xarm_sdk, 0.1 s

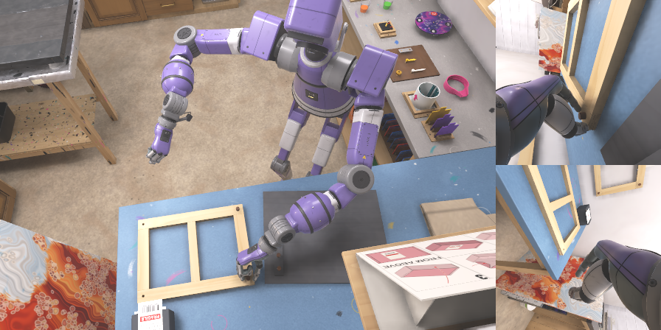R 559 -395 166, 46 -54 -71, 76 65 0, 13, tips 15 27 124, 15 66 126, 6 43 74, -10 41 65. L 728 118 33, 59 31 -74, -48 88 -2, 13, tips 15 -27 124, 15 -66 126, 6 -43 71, -10 -40 64. Base. Camera 914 285 1230, -41 -29 -87, -52 86 -4
right.set_servo_cartesian([559.5, -394.7, 166.2, -179.9, 44.9, 130.2])
right.set_gripper_position(112)
right.move_thumb(14.9, 27.3, 124.3)
right.move_index(15.4, 66.4, 125.7)
right.move_middle(6.1, 43.4, 73.9)
right.move_ring(-10.4, 40.8, 65.5)
left.set_servo_cartesian([727.7, 118.0, 33.3, -178.3, 41.9, -150.0])
left.set_gripper_position(114)
left.move_thumb(15.1, -26.9, 124.3)
left.move_index(15.5, -66.3, 125.6)
left.move_middle(6.1, -43.2, 70.6)
left.move_ring(-9.9, -39.9, 64.1)
base.move(0.0, 0.0, 0.0)

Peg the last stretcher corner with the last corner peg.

right.set_servo_cartesian([559.6, -394.7, 166.3, -180.0, 44.9, 130.2])
right.set_gripper_position(110)
right.move_thumb(14.9, 26.6, 124.3)
right.move_index(15.3, 66.1, 125.6)
right.move_middle(5.9, 42.9, 73.3)
right.move_ring(-10.4, 40.9, 64.8)
left.set_servo_cartesian([727.7, 117.9, 42.1, -178.3, 41.9, -150.0])
left.move_thumb(14.9, -26.1, 124.4)
left.move_index(15.0, -66.6, 125.5)
left.move_middle(6.1, -43.2, 72.5)
left.move_ring(-9.9, -40.2, 65.3)
base.move(-0.2, 0.1, 0.0)
